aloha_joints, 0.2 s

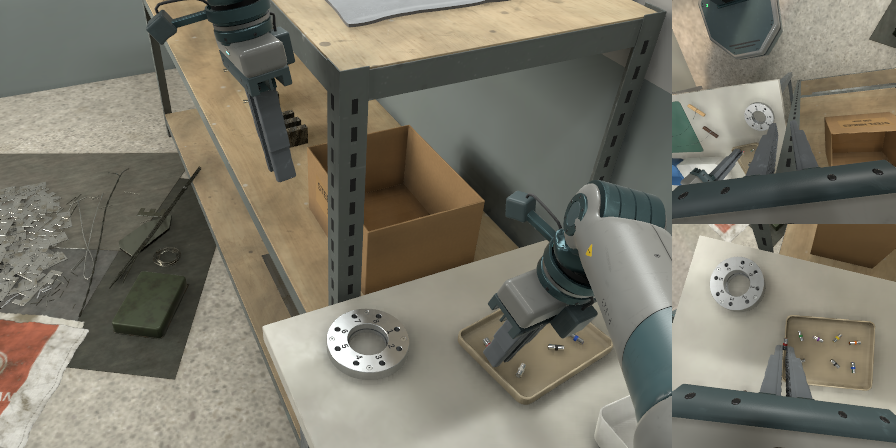R joints 88 2 -95 63 -76 74 -37, 663 132 902, -11 27 -96, 99 12 -7, 7. L joints -17 119 23 125 116 -65 42, 469 373 1078, 14 -16 -98, 1 99 -16, 22. Torso joints 684. Camera 280 -255 1518, 30 71 -63, 92 -39 0
[-0.303, 2.070, 0.393, 2.179, 2.017, -1.137, 0.729, 0.17, 1.537, 0.030, -1.653, 1.107, -1.335, 1.292, -0.649, 0.05, 0.684]

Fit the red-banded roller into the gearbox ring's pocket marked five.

[-0.424, 2.100, 0.420, 2.315, 1.888, -0.869, 0.915, 0.17, 1.425, 0.145, -1.529, 1.281, -1.228, 1.213, -0.836, 0.00, 0.684]
